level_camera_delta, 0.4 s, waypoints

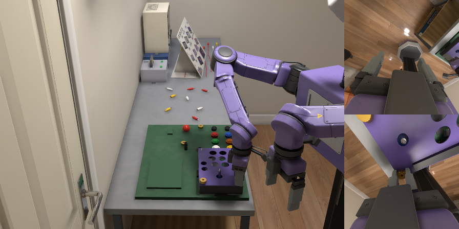R 224 909 1121, 0 100 0, 32 0 95, 22. L 267 675 780, 0 100 0, -32 0 95, 94. Base. Camera 982, -1 49 87, 100 2 0

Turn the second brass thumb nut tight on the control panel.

R500500500500490500478 L500500500 B500500500
